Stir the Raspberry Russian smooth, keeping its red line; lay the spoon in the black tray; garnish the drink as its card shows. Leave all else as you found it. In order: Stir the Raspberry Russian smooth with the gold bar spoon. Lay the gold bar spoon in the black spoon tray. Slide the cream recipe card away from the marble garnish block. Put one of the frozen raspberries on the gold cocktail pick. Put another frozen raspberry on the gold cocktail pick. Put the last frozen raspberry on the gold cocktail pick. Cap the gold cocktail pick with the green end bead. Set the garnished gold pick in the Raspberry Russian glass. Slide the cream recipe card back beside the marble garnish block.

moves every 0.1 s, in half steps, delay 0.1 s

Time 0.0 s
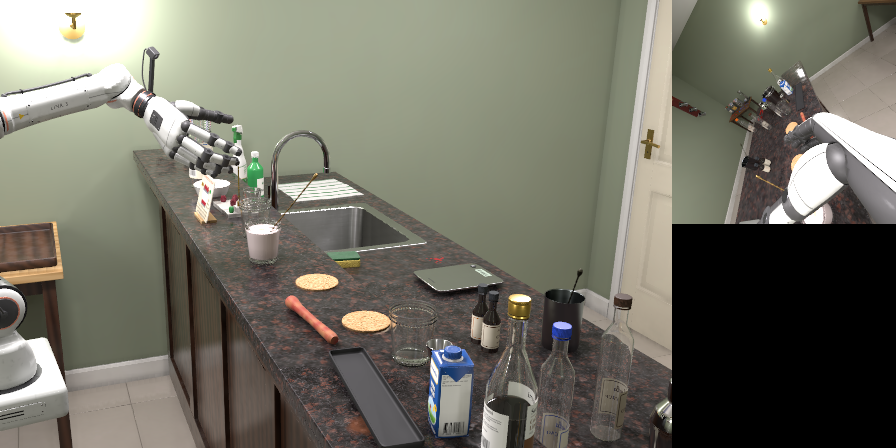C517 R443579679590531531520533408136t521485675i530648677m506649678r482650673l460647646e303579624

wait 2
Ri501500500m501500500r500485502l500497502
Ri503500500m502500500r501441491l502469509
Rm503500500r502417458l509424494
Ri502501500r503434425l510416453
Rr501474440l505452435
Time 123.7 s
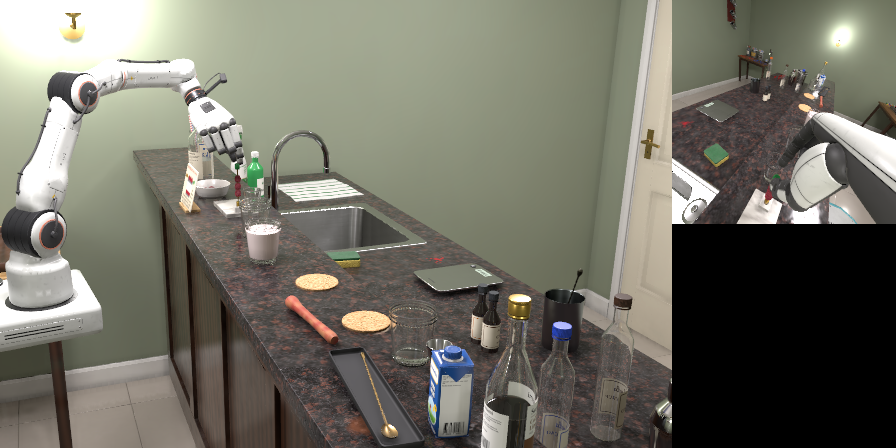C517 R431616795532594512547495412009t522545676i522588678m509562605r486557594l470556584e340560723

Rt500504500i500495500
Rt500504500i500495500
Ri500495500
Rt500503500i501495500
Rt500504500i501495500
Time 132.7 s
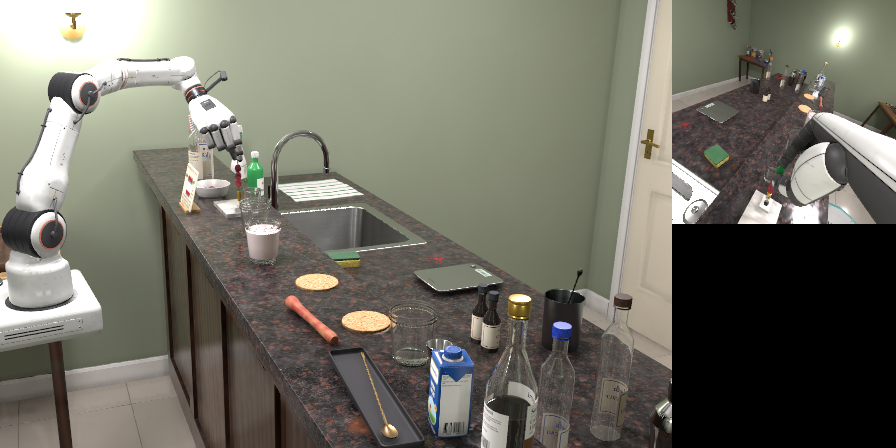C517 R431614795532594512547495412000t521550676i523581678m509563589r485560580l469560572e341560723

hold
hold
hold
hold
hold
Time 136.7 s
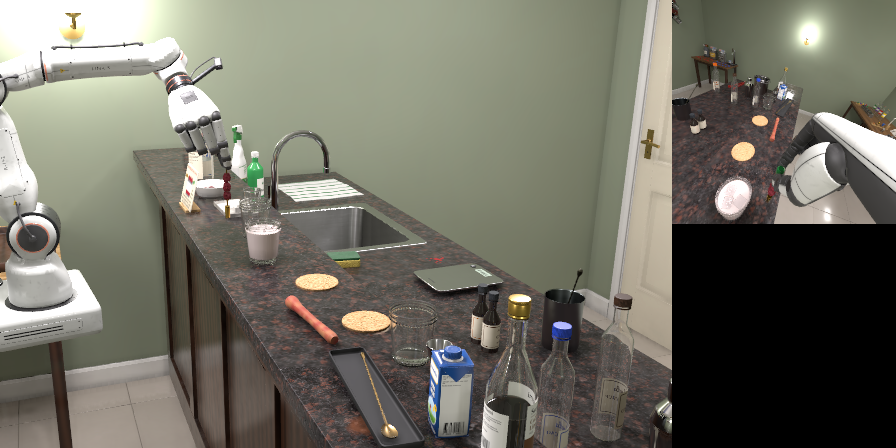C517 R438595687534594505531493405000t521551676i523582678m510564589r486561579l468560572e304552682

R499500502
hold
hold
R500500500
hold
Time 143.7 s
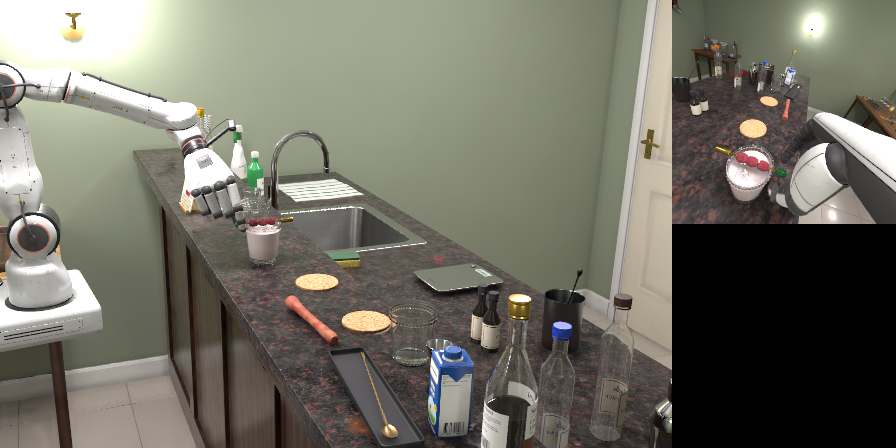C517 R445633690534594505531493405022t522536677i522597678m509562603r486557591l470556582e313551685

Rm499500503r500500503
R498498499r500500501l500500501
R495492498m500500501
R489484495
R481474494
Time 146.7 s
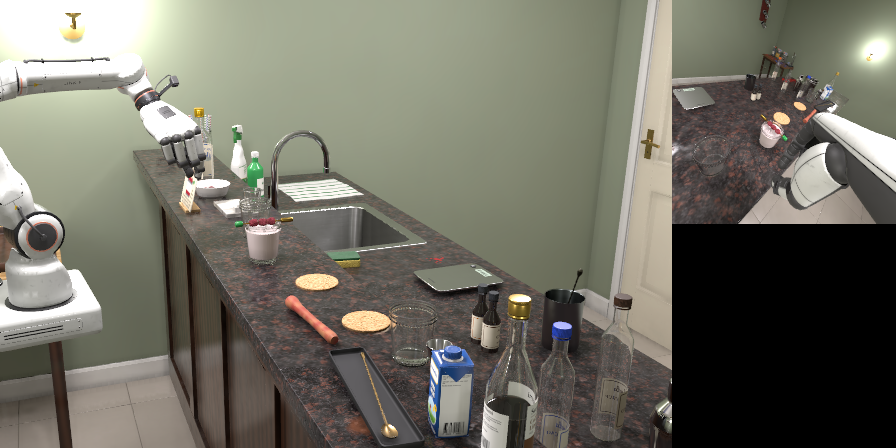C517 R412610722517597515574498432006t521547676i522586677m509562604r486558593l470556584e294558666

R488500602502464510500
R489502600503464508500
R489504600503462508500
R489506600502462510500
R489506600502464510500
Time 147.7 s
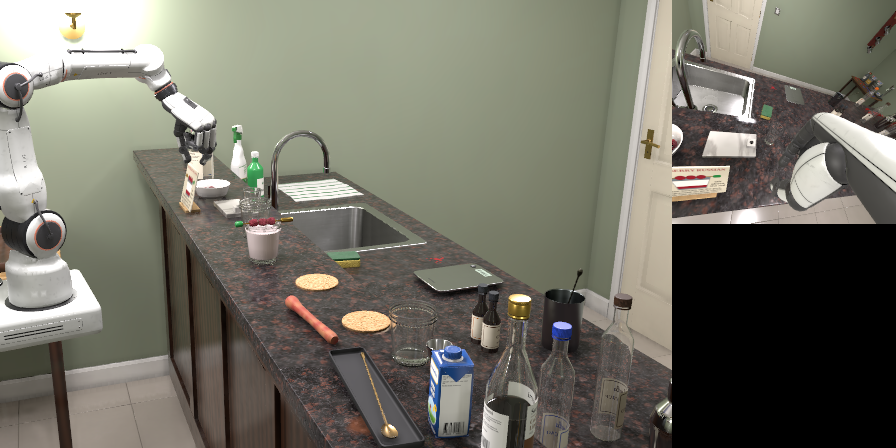C517 R404613781487598515599513497010t522544676i523589678m508562606r486557594l469556584e318551684

R489512600502464510500
R489512604502464510500
R489512600505464509500
R489512589505468509500
R490514577504472506500
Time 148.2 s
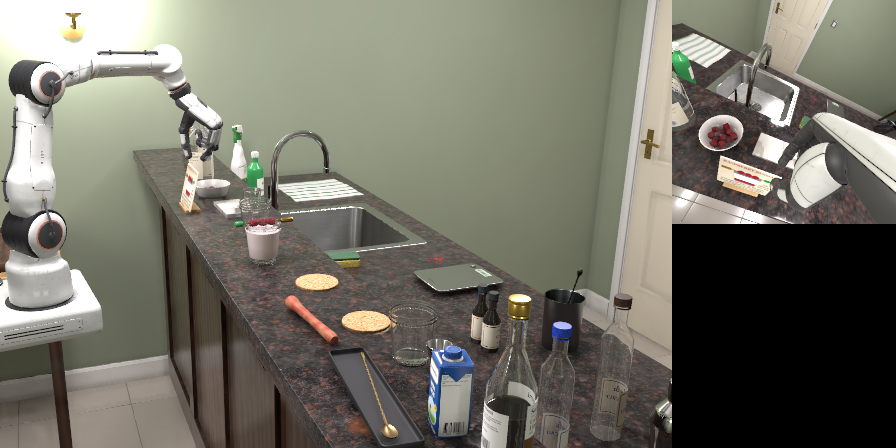C517 R400617808475596507593522530010t522544676i523588678m508562606r486557594l469556584e330552702

R493516550503482503500
R495520522504492502500
R496516505
R496512498
R499506497
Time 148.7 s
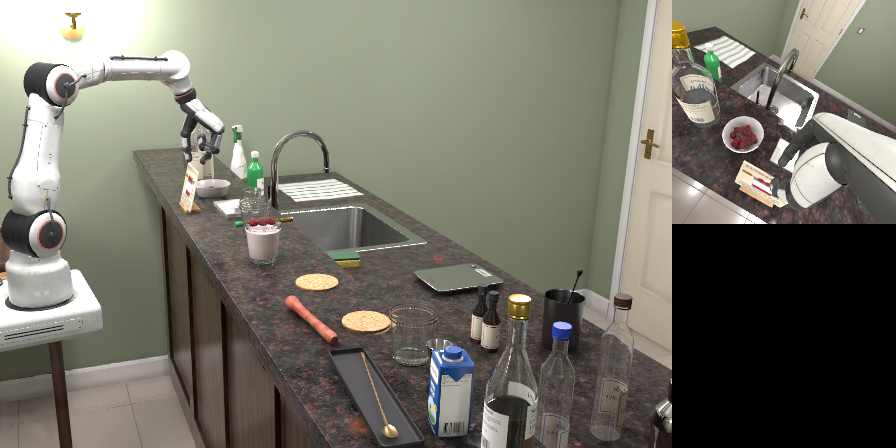C517 R398621816472596506589524538010t522544676i523588678m508562606r486557594l469556584e333553707

R500502496502500501500
Rm499500500
hold
hold
Ri500501500
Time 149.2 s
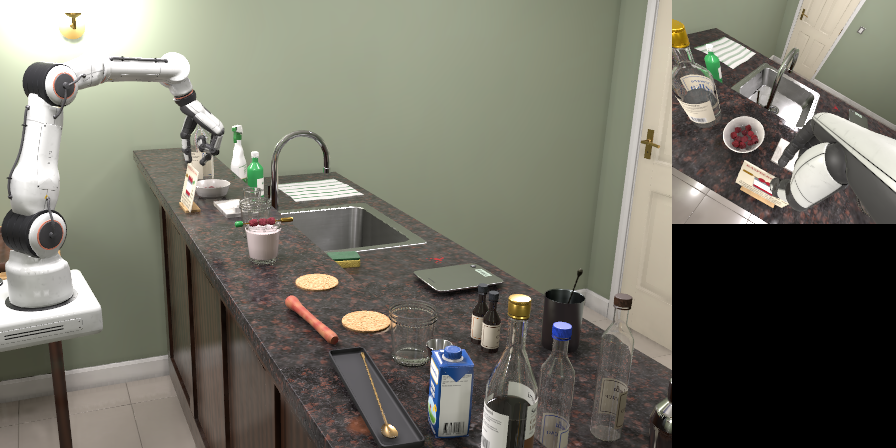C517 R398622815472596506589524538010t522544676i523588678m508562606r486557594l469556584e333553706

Rm499500500
R500496496
Ri501501500
R500498496m499499499
Ri501501500m498499499
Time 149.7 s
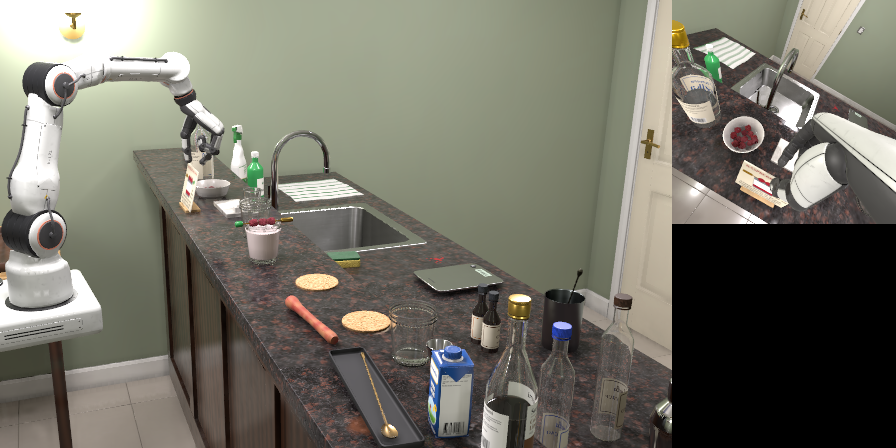C517 R398622815472596507589524538010t522544676i524588678m507562606r486557594l469556584e333553706

R500498496
R500498496m499500500
R497508497m499500500
R495518496i500501500
R493530495i501501500m498500500
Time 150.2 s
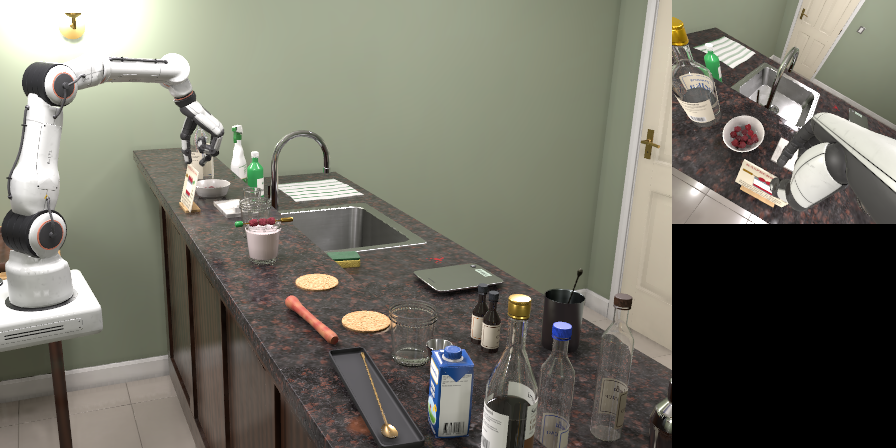C517 R397624815472596506589524538010t522544676i526588678m505562606r486557594l469556584e333553706

R492536494
R491530496
R493522495i501502501m498500500
hold
R499502497
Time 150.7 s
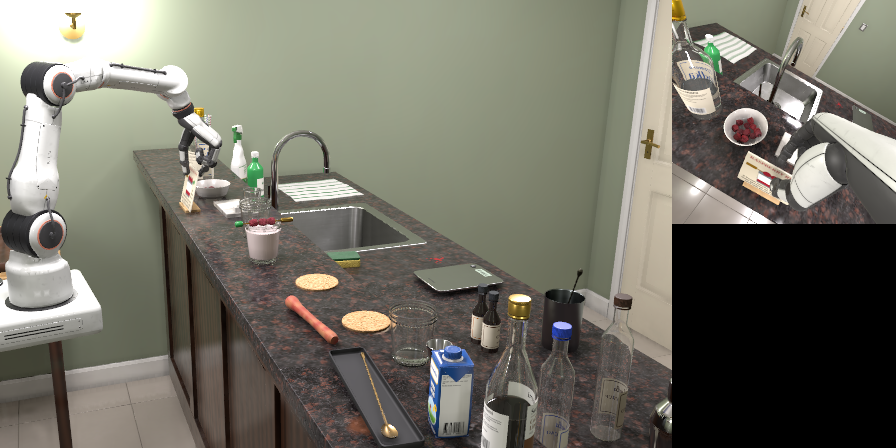C517 R396631815472596506589524538010t522544676i528588678m503562606r486557594l469556584e332553705

R499498497i501501500m498499499
hold
Rt500503500i501499500
Rt500505500m499500500
hold
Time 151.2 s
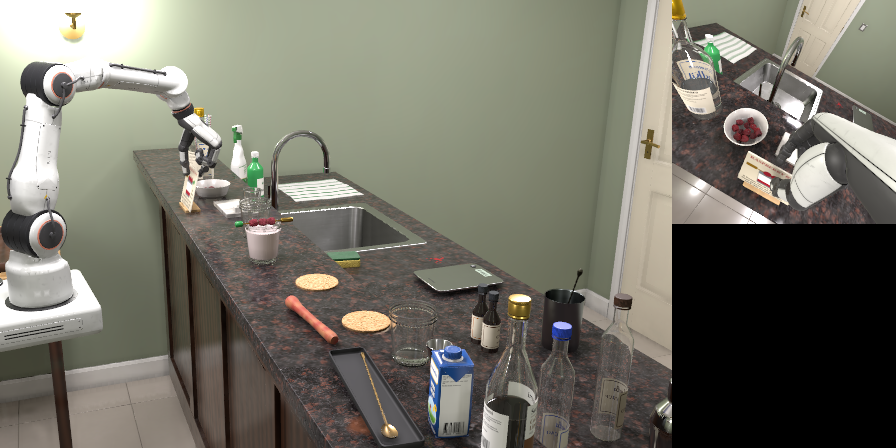C517 R396631815472596507589524538007t522547677i530587678m502562606r486557594l469556584e332553705

Rt500504500i500498500
Rt500504500
Rt500504500i500497500
Rt500504500
Rt500504500i500497500
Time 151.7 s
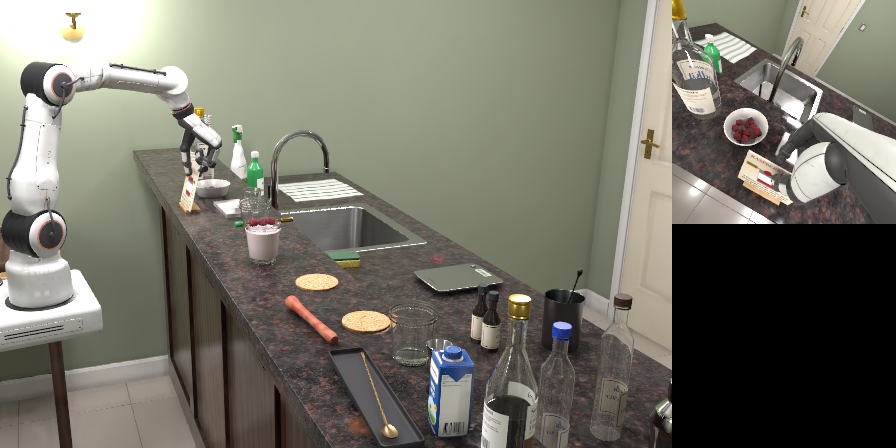C517 R396631815472596507589524538000t522552677i531585678m501562606r486557594l469556584e332553705

Rt500504500i500497500
Rt499504500i499497500
Rt499504500i499496500
Ri500496500
Rt500502500i500496500
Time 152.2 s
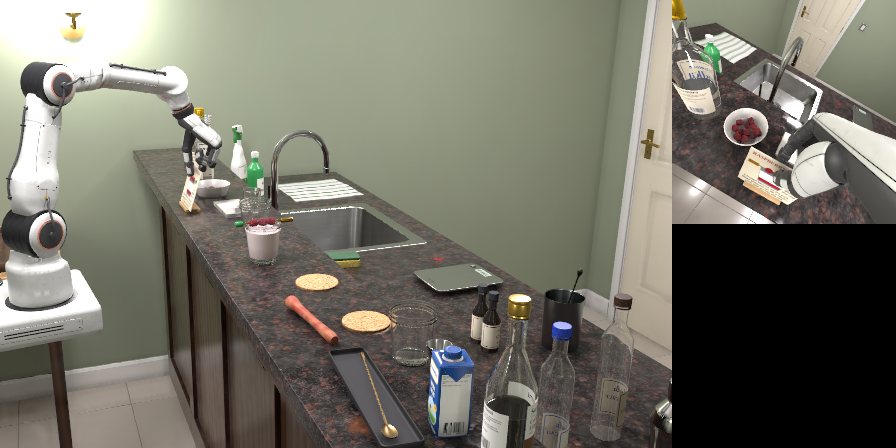C517 R396631815472596507589524538000t521558677i531580679m501562606r486557594l469556585e332553705

Rt501504498i499497498m501500499
Rt501511496i498491496m502500496r500500497l501500497
Rt502517494i499485494m503499495r500500496l501501496
Rt503517494i499484494m503499495r500500496
Rt503515494i498485494m503500495r500500496l501501496
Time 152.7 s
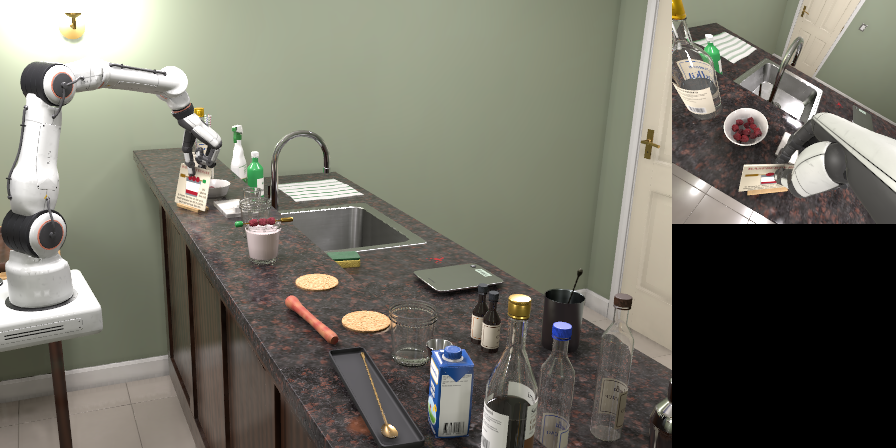C517 R396631815472596506589524538000t520562675i531578678m504561601r486557590l470556581e332553705

Rm502500495r500501496
Ri497485494m502500496r500501496l501501497
Rt505514495m501500496r500501496l500501497
Rm501500496r500501496l500501497
Rm501500496r500501496l500501497
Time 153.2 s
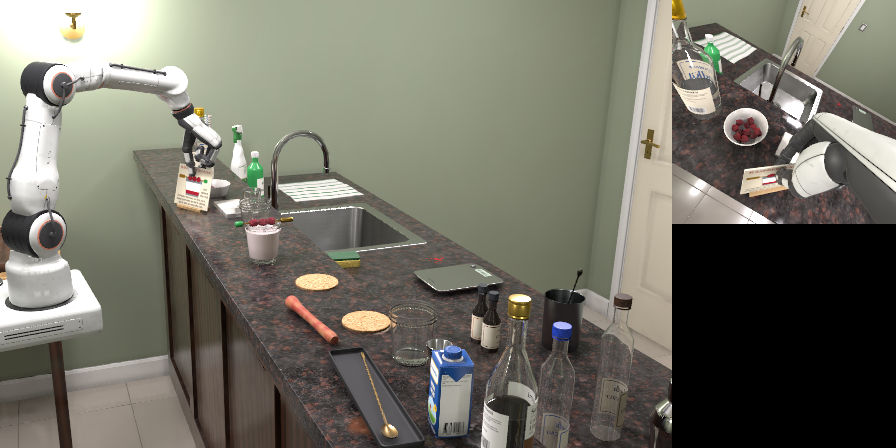C517 R396631815472596506589524538000t518562675i527578678m508562594r486558584l470558576e332553705

Ri499485494m501501497l500501497
Rm501502498r499502498
hold
hold
R500494496t508515495m500501499r500501499
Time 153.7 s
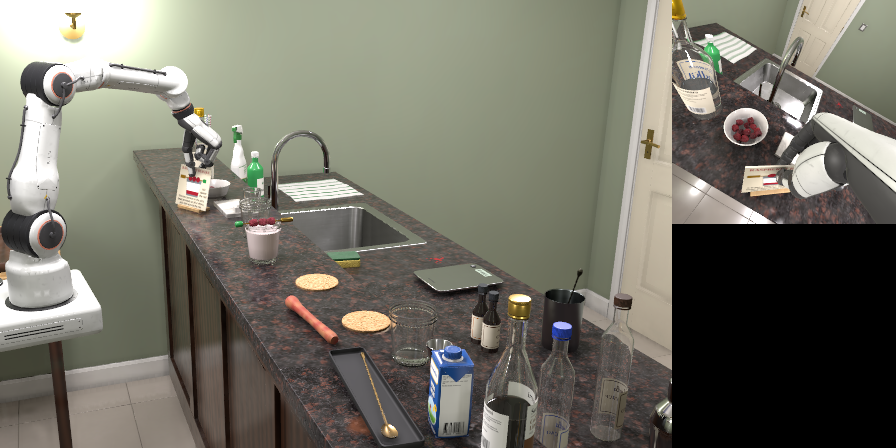C517 R396631815472596507589524538000t517561675i525578677m509563590r486560580l469559573e332553705

R500488496
R500484496
R499484497
hold
hold
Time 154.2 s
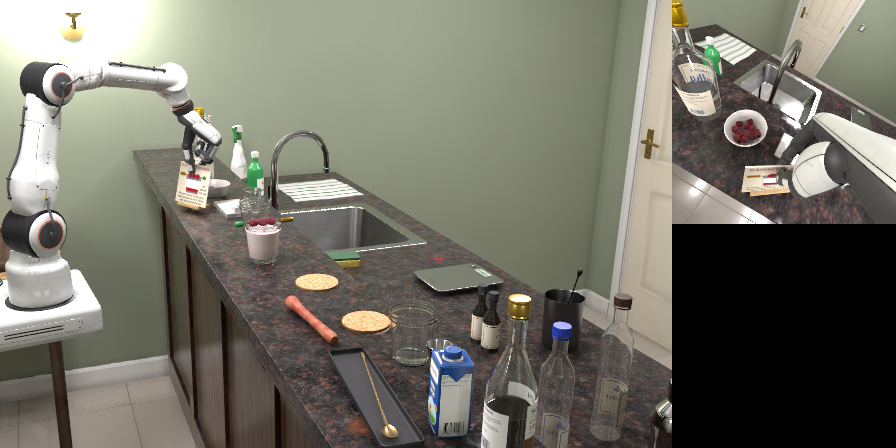C517 R396629815472596507589523538000t517561675i525578677m509564589r486561580l469559572e332553705

hold
hold
hold
R502496495500502500500
R504496491500506500500
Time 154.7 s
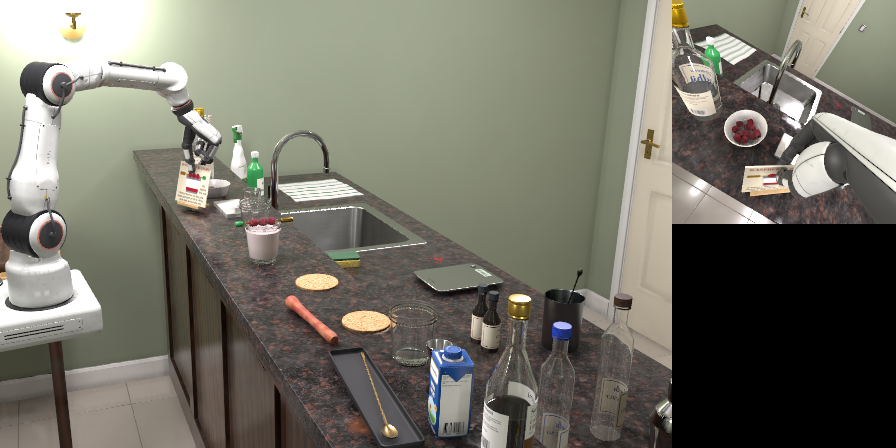C517 R396629814472596507590524538000t517561675i525578677m509564589r486561580l469559572e332553705

R506496485500510500500t507515495i502484494
R507496479501514498500
R510496478501516498500
R510496478500516500500
R511496476500516500500
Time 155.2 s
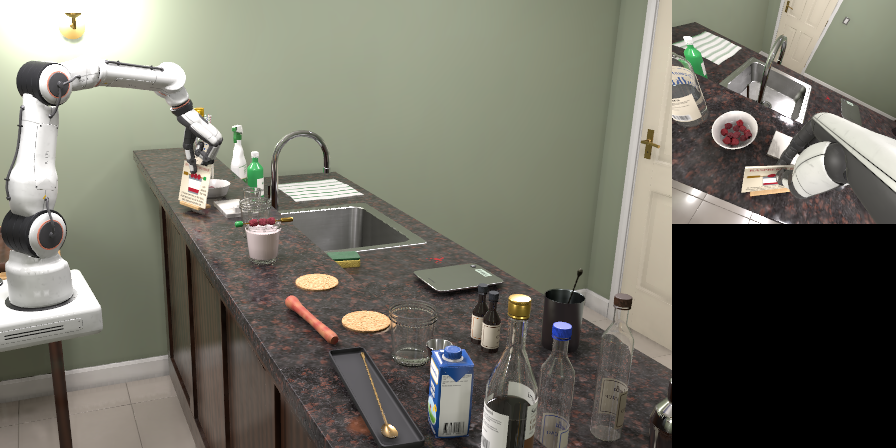C517 R398628811473596510593523527000t517561675i525578677m509564589r486561580l469559572e331552703

R511496476501516498500
R511496474500518500500
R512498473500518500500
R515498465500518500500
R519498458500518500500
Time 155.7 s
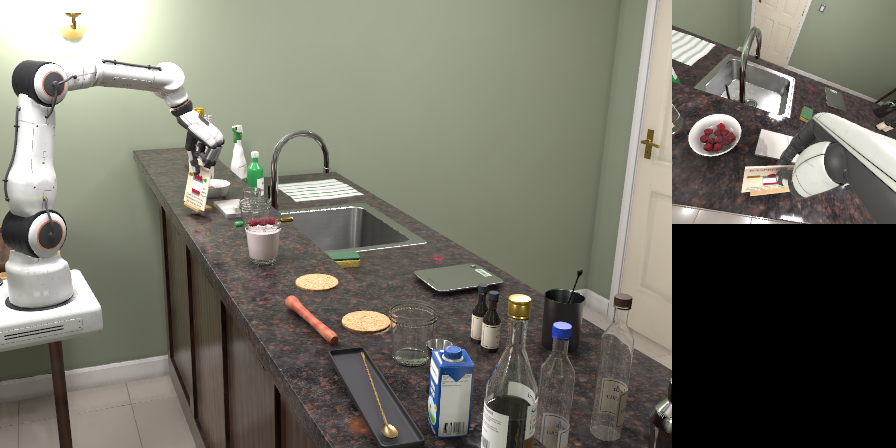C517 R402628804476596516597523509000t517561675i525578677m509564589r486561580l469559572e329552699

R523500453500518500500
R527500449501516498500t506515495
R526500450501514498500
R521502457498514499500
R516502470498510499500
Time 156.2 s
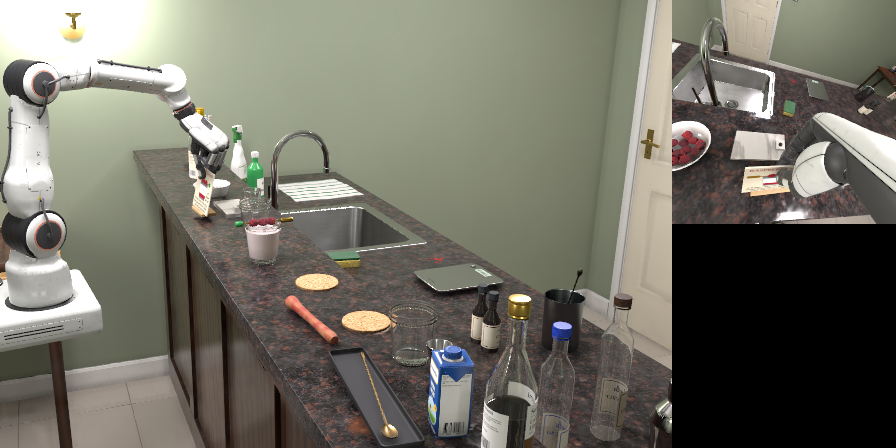C517 R408628793479596520597522496000t517561675i525578677m509564589r486561580l469559572e326551695

R508500482498506499500
R505498489
hold
hold
hold
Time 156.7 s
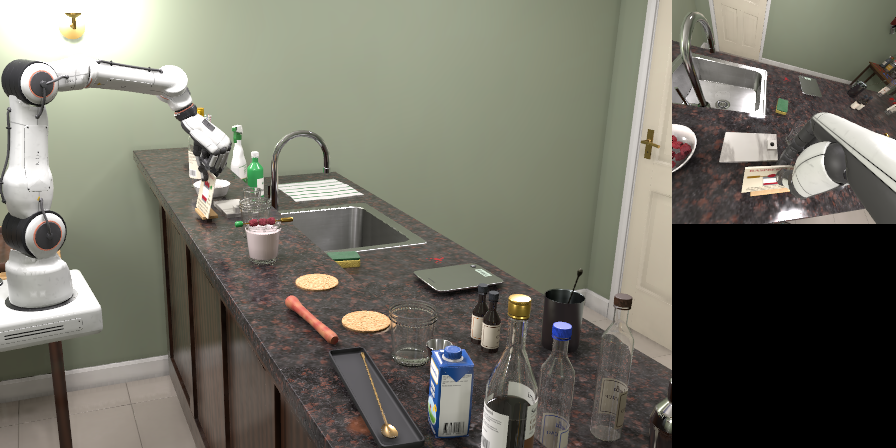C517 R410629789480596520597522492000t517561675i525578677m509564589r486561580l469559572e326551693

hold
hold
R499502497
R499506497
R499508497
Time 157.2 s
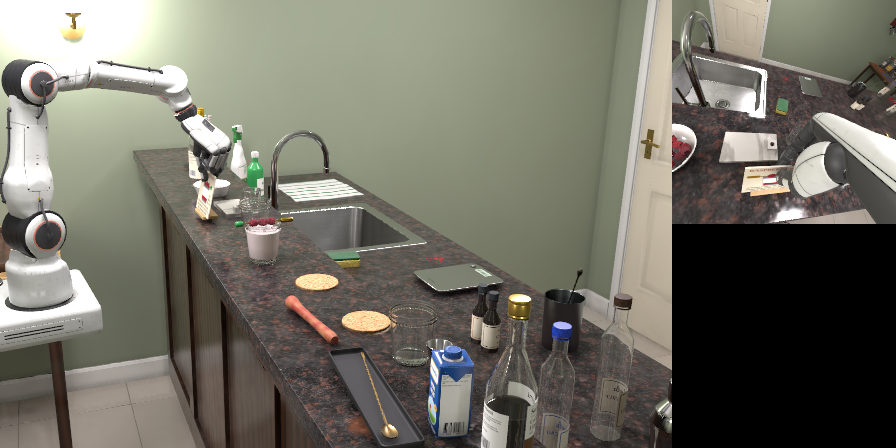C517 R410629789480596520597522492000t517561675i525578677m509564589r486561580l469559572e326551694

R499506497
R499504497
R499504497t505515495
hold
hold
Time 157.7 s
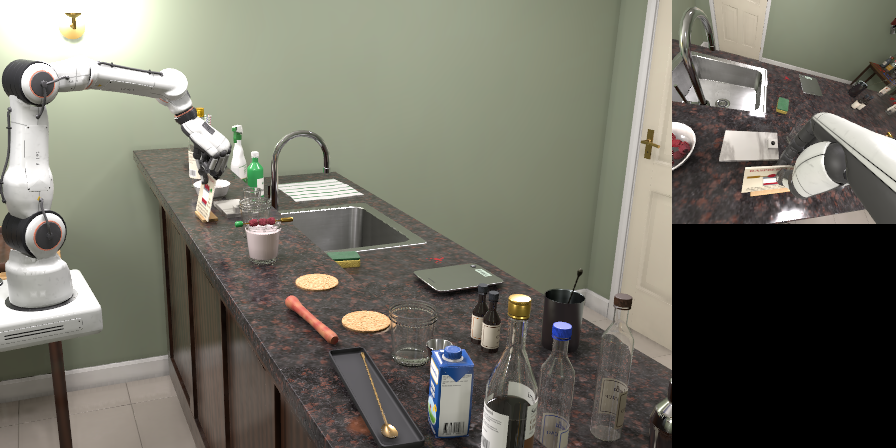C517 R410631789480596520597522492000t516561675i525578677m509564589r486561580l469559572e326551694

hold
Rt502507498i500492497
Rt501500500i500499500
Rt500499500i500501500
Rt501499500i501502500
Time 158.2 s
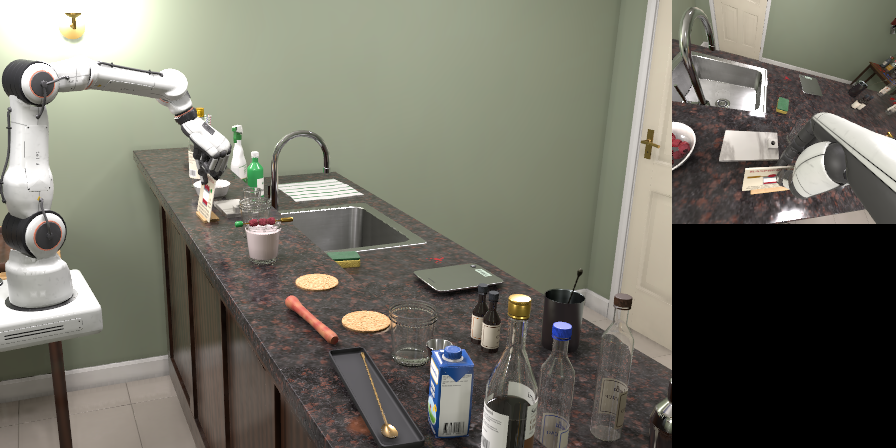C517 R410631789480596520597522492000t515560676i525579678m509564589r486561580l469559572e326551694

Rt501498500i500502500
Rt501498500i500502500
Rt502488500i498509500m500497504r500499502l501498503
Rt503482501i497515500m500499505r500497509l501496505
Rt504479501i498518500m500499510l500499506
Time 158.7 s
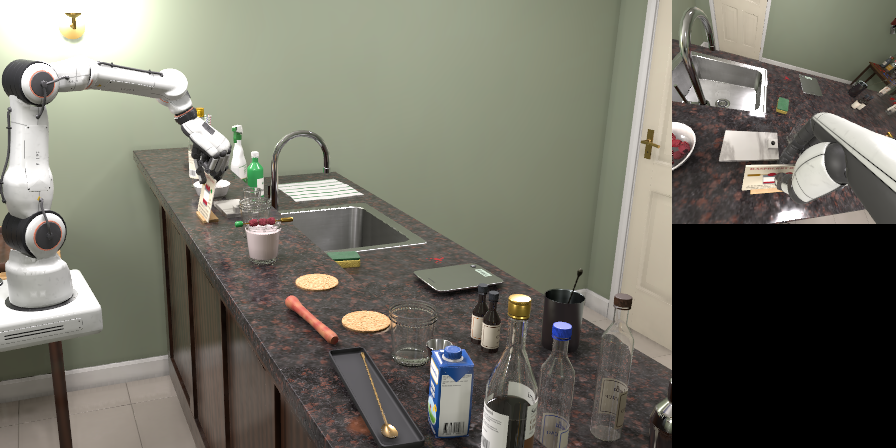C517 R410631789480596520597522492007t518548676i523589678m509562593r486559584l469557575e326551694

Ri499512500m500501507r500499504l500499504
Rt502493500i499504500m500500503r500500503
Rm500500503r500500503l501500502
Rm500500503l501500502
Rt500499500m500500503r500500503l501500502
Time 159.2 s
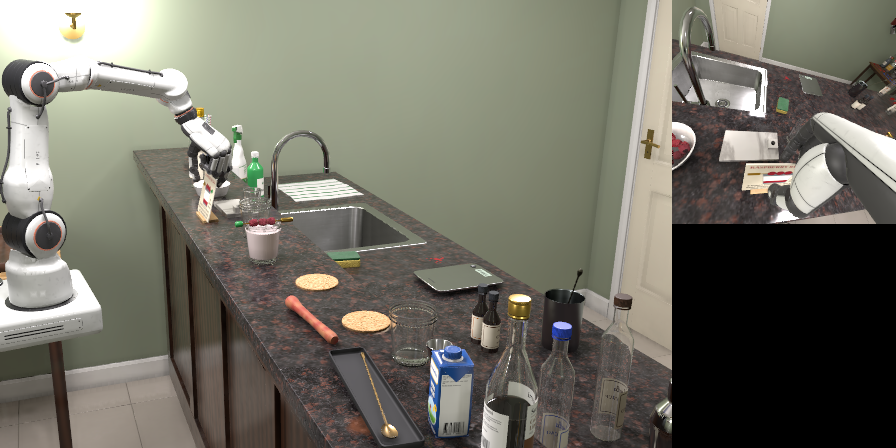C517 R410631789480596520597522492026t521534676i522600678m509562600r486558590l469556580e326551694

Rm500500503r500500503l500500502
Rl500500503
R501492498m500500503
R503484499
R506470501
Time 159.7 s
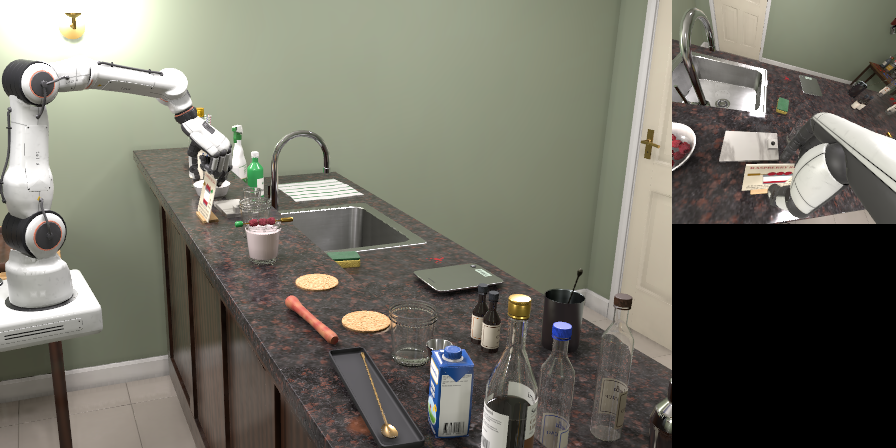C517 R410630789480596520597522492026t521534676i522600678m509562605r486558594l469556584e326551694

R510454502
R509442500502498501500
R501442492502496501500
R485448480500490500500
R466452463500480500500
